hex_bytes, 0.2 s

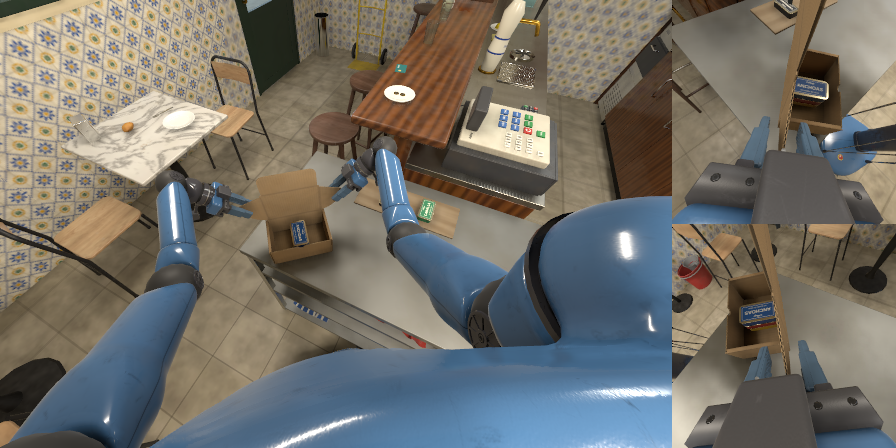R -4 660 570, -69 71 -17, -24 0 97, 40. L -298 660 497, 68 71 16, 24 -1 -97, 40. Base. Head -17 57. Camera 834, 0 83 55, 100 0 0

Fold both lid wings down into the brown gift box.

861801848800800800EF185A804851800800800F02800800800800800
